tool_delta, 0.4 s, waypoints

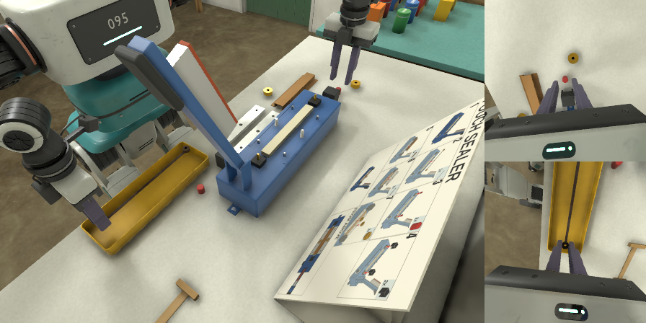R -326 528 322, 0 100 0, 79 0 -61, 17. L 255 528 776, 0 100 0, 79 0 -61, 35. Camera 1385, -5 75 66, 100 6 0

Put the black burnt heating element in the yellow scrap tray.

R500501520500500500483 L500500500
